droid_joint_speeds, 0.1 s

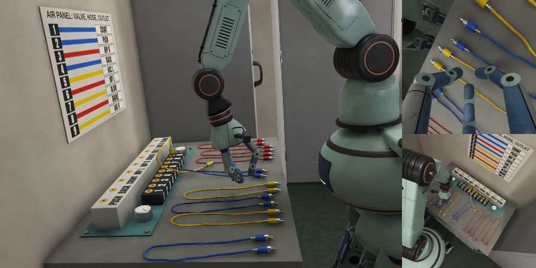R joints -19 31 122 2 39 10, 320 124 914, -27 -5 -96, 96 11 -27, 24, tips 0 -20 146, 17 10 146, -18 10 147. Torso joints 322. Base. Camera 253 1000 1271, 18 -95 -26, -98 -16 -11

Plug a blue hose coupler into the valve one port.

[-0.03, 0.02, 0.03, 0.03, -0.04, 0.04, 0.83, 0.000, 0.000, 0.000, 0.000, 0.000, 0.000, 0.000, 0.000, 0.000, 0.000, 0.000, 0.000, 0.00]
